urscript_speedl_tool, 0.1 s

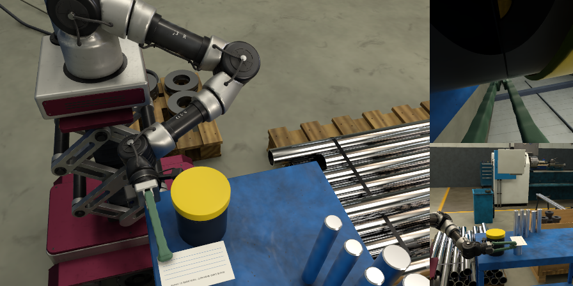R -91 640 314, 33 -1 -94, -1 -100 1, 1. Camera 727, 0 73 68, 100 0 0

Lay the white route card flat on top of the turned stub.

speedl(in_tool([0.003, 0.001, 0.006, 0.00, 0.00, 0.00]), a=5)
rq_move(216)
